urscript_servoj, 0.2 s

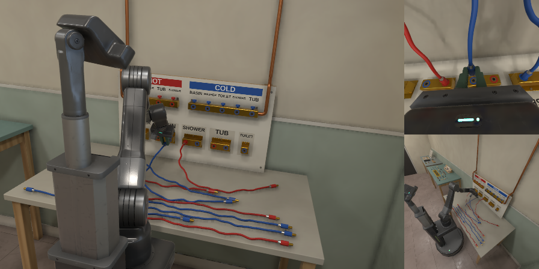R joints -18 41 77 -17 33 29, 715 110 939, 51 0 -86, 0 100 0, 16. Torso joints 397. Base. Camera -701 -380 1531, 92 19 -34, 23 -97 6
servoj([-0.3139, 0.7218, 1.3477, -0.2889, 0.5806, 0.5117])
rq_move(219)
set_torso([0.397])
set_base([0.000, 0.000, 0.0000])

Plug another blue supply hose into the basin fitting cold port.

servoj([-0.3100, 0.7403, 1.3103, -0.2715, 0.5999, 0.4891])
rq_move(255)
set_base([0.000, 0.000, -0.0002])
